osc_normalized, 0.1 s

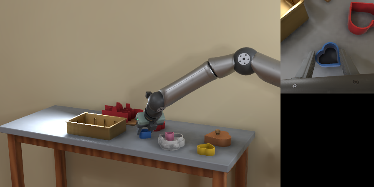R 824 -56 31, 50 -47 -73, -68 -73 1, 46. Camera 31 1522 615, 45 -86 -23, -89 -45 -1

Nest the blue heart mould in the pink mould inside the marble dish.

[0.000, 0.000, 0.047, 0.000, 0.000, 0.000, 0.22]
